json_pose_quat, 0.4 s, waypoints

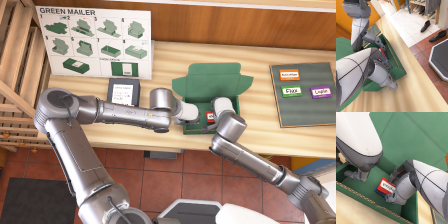R 547 -9 43, 1 0 -100, 99 11 1, 39, tips 13 18 134, 25 72 136, 7 75 135, -11 69 130. L 504 107 37, -1 9 -100, -10 99 9, 0, tips 17 -35 122, 20 -55 123, 7 -48 68, -11 -47 61. Base. Camera 128 144 1246, 33 3 -94, 7 -100 -1
{"right": {"position": [0.547, -0.009, 0.043], "rotation": [0.002, 0.668, 0.744, 0.003], "gripper": 0.039, "thumb": [0.013, 0.018, 0.134], "index": [0.025, 0.072, 0.136], "middle": [0.007, 0.075, 0.135], "ring": [-0.011, 0.069, 0.130]}, "left": {"position": [0.504, 0.107, 0.037], "rotation": [0.002, 0.052, -0.998, -0.043], "gripper": 0.000, "thumb": [0.017, -0.035, 0.122], "index": [0.020, -0.055, 0.123], "middle": [0.007, -0.048, 0.068], "ring": [-0.011, -0.047, 0.061]}, "base": [0.000, 0.000, 0.000]}

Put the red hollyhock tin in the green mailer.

{"right": {"position": [0.547, -0.010, 0.039], "rotation": [0.000, 0.668, 0.744, 0.001], "gripper": 0.043, "thumb": [0.013, 0.015, 0.134], "index": [0.025, 0.074, 0.135], "middle": [0.007, 0.077, 0.135], "ring": [-0.011, 0.072, 0.131]}, "left": {"position": [0.505, 0.107, 0.038], "rotation": [0.002, 0.052, -0.998, -0.046], "thumb": [0.016, -0.057, 0.112], "index": [0.024, -0.035, 0.108], "ring": [-0.011, -0.046, 0.061]}}
